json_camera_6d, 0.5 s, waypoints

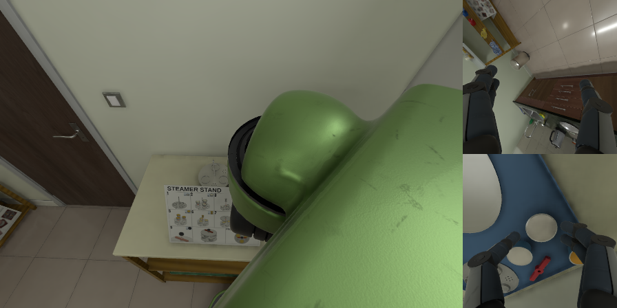R 271 137 1090, 0 66 75, -82 -42 37, 65, tips 0 -41 146, 12 41 147, -12 41 147. L -723 712 311, -58 55 60, 66 75 -5, 126, tips 0 75 145, 12 -74 147, -12 -74 147. Base. Head -60 49. Camera 976, 0 -66 -75
{"right": {"position": [0.271, 0.137, 1.090], "rotation": [-0.566, 0.621, -0.542, -0.824, -0.425, 0.374], "gripper": 0.065, "thumb": [0.000, -0.041, 0.146], "index": [0.012, 0.041, 0.147], "middle": [-0.012, 0.041, 0.147]}, "left": {"position": [-0.723, 0.712, 0.311], "rotation": [0.479, -0.368, 0.797, 0.657, 0.753, -0.047], "gripper": 0.126, "thumb": [0.000, 0.075, 0.145], "index": [0.012, -0.074, 0.147], "middle": [-0.012, -0.074, 0.147]}, "base": [0.000, 0.000, 0.000], "head": [-1.047, 0.854]}

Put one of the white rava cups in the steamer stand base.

{"right": {"position": [0.271, 0.154, 1.112], "rotation": [-0.566, 0.622, -0.541, -0.824, -0.425, 0.374], "gripper": 0.050, "thumb": [0.000, -0.034, 0.145], "index": [0.012, 0.036, 0.147], "middle": [-0.012, 0.031, 0.147]}, "left": {"position": [-0.723, 0.712, 0.310], "rotation": [0.479, -0.368, 0.797, 0.657, 0.753, -0.047], "gripper": 0.126, "thumb": [0.000, 0.075, 0.145], "index": [0.012, -0.074, 0.147], "middle": [-0.012, -0.074, 0.147]}, "base": [0.000, 0.000, 0.000], "head": [-1.046, 0.854]}
